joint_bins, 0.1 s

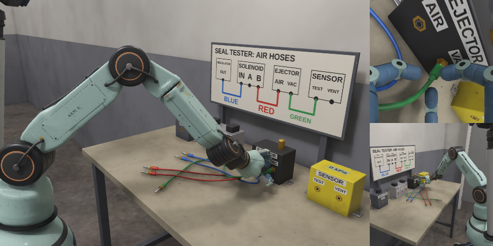R joints 33 36 97 -64 -34 106, 626 -290 901, 84 -1 -54, 27 -86 43, 28, tips 0 -22 133, 19 11 132, -19 11 132. Torso joints 196. Base. Camera -160 -843 1388, 59 75 -32, 79 -62 0

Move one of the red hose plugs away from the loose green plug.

129 126 131 128 127 127 50 128 128 128 128 128 128 128 128 128 128 128 128 128
